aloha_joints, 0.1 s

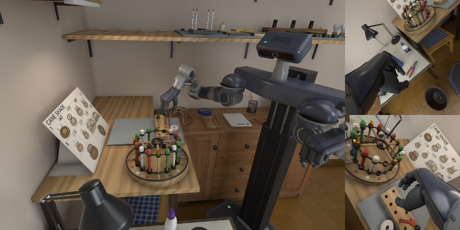R joints 86 80 -52 118 83 -94 22, 389 -336 170, 0 0 -100, 100 8 0, 28, tips 15 25 124, 23 68 126, 6 68 125, -10 40 65, -22 39 58. L joints 101 83 -30 121 126 -105 0, 249 299 231, 0 -1 -100, -82 57 0, 7, tips 15 -31 125, 15 -62 125, 6 -44 74, -10 -41 66, -21 -39 59. Torso joints 559. Base. Camera 892 497 639, -48 -76 -44, -85 52 3
[1.765, 1.456, -0.526, 2.117, 2.196, -1.838, -0.006, 0.07, 0.015, -0.031, 0.125, 0.015, -0.062, 0.125, 0.006, -0.044, 0.074, -0.010, -0.041, 0.066, -0.021, -0.039, 0.059, 1.503, 1.391, -0.902, 2.066, 1.457, -1.644, 0.375, 0.29, 0.015, 0.025, 0.124, 0.023, 0.068, 0.126, 0.006, 0.068, 0.125, -0.010, 0.040, 0.065, -0.022, 0.039, 0.058, 0.559, 0.000, 0.000, 0.000]

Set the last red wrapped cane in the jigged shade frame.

[1.765, 1.456, -0.526, 2.118, 2.195, -1.837, -0.006, 0.07, 0.015, -0.032, 0.125, 0.015, -0.063, 0.125, 0.006, -0.044, 0.075, -0.010, -0.041, 0.066, -0.021, -0.039, 0.059, 1.621, 1.343, -0.883, 2.006, 1.479, -1.654, 0.214, 0.29, 0.015, 0.025, 0.124, 0.023, 0.068, 0.126, 0.006, 0.068, 0.125, -0.010, 0.040, 0.065, -0.021, 0.039, 0.060, 0.558, 0.000, 0.000, 0.000]
